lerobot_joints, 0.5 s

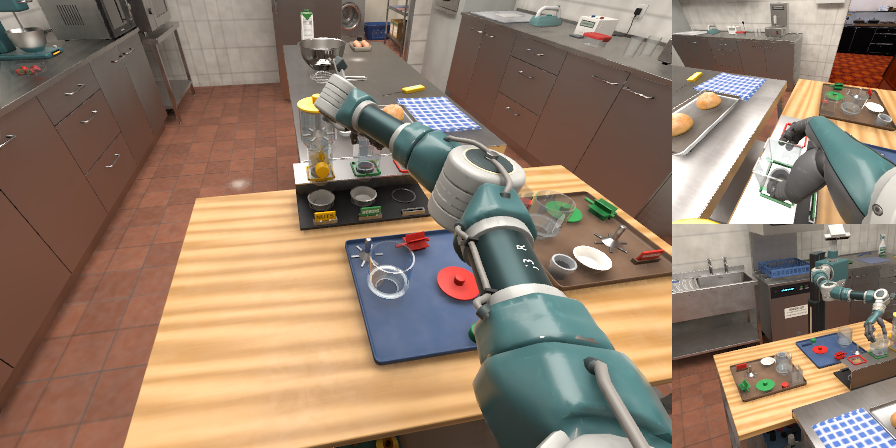R joints 87 41 -79 49 -147 85 -50, 735 -499 212, 55 -21 -81, -35 -94 0, 54, tips 14 9 124, 23 79 126, 6 79 126, -10 43 56, -22 42 51. Torso joints 668. Base. Head -30 41. Camera 128 -47 578, 65 -38 -66, -50 -86 0
{"j1.pos": 87.1, "j2.pos": 41.0, "j3.pos": -79.4, "j4.pos": 48.7, "j5.pos": -146.6, "j6.pos": 85.4, "j7.pos": -49.9, "grip.pos": 57, "thumb_x.pos": 13.7, "thumb_y.pos": 9.1, "thumb_z.pos": 124.4, "index_x.pos": 23.3, "index_y.pos": 78.6, "index_z.pos": 125.5, "middle_x.pos": 6.2, "middle_y.pos": 78.7, "middle_z.pos": 125.7, "ring_x.pos": -10.0, "ring_y.pos": 43.1, "ring_z.pos": 55.8, "little_x.pos": -21.8, "little_y.pos": 41.6, "little_z.pos": 50.7, "t1.pos": 668.1, "forward.pos": 0.0, "left.pos": 0.0, "turn_left.pos": 0.0, "pan.pos": -30.2, "tilt.pos": 40.8}

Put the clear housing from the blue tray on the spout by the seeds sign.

{"j1.pos": 86.2, "j2.pos": 41.1, "j3.pos": -79.5, "j4.pos": 49.2, "j5.pos": -146.7, "j6.pos": 85.0, "j7.pos": -49.0, "grip.pos": 42, "thumb_x.pos": 14.7, "thumb_y.pos": 32.1, "thumb_z.pos": 121.4, "index_x.pos": 22.4, "index_y.pos": 67.5, "index_z.pos": 124.1, "middle_x.pos": 5.9, "middle_y.pos": 66.4, "middle_z.pos": 123.0, "ring_x.pos": -10.3, "ring_y.pos": 42.5, "ring_z.pos": 56.0, "little_x.pos": -21.2, "little_y.pos": 41.2, "little_z.pos": 50.9, "t1.pos": 668.1, "forward.pos": 0.0, "left.pos": 0.0, "turn_left.pos": 0.0, "pan.pos": -30.2, "tilt.pos": 40.8}
